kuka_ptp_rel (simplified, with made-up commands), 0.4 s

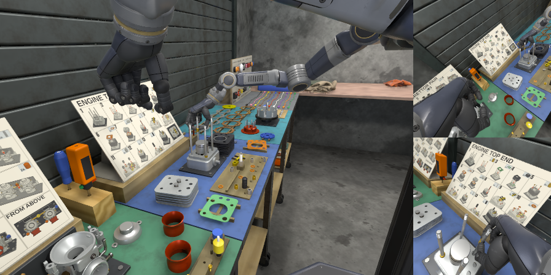R joints 25 55 -68 60 61 -47 10, 638 -55 131, -6 31 -95, 94 34 5, 1, tips 18 35 107, 19 57 108, 7 45 63, -10 43 56, -22 42 51. L joints 86 86 -70 80 106 -79 -22, 460 438 356, -6 -17 -98, -94 34 0, 8, tips 17 -31 106, 18 -63 107, 7 -44 74, -10 -40 66, -22 -39 59. Torso joints 674. Base. Camera 231 735 457, 39 -84 -37, -91 -41 -4

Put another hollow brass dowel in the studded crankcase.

R: PTP_REL {A1 -1.32, A2 -2.06, A3 0.33, A4 -3.78, A5 0.63, A6 3.07, A7 -3.31}
R: GRIP(0.0)
L: PTP_REL {A1 -0.21, A2 0.03, A3 -0.06, A4 -0.20, A5 -0.04, A6 0.03, A7 0.00}
L: GRIP(7.2)
